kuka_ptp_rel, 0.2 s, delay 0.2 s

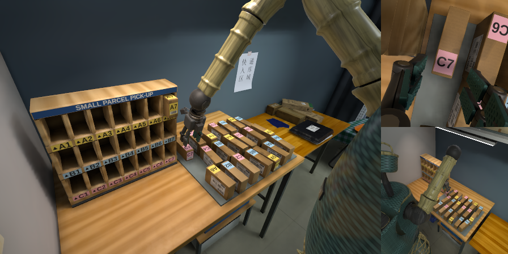R joints 136 9 16 116 -72 -25 91, 710 -162 143, 23 -9 -97, -35 -94 0, 60. Torso joints 705. Base. Camera 273 433 649, 51 -69 -51, -79 -61 4

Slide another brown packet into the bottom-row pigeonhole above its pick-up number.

PTP_REL {A1 -1.21, A2 -2.39, A3 -1.77, A4 -0.09, A5 -2.16, A6 2.91, A7 2.66}
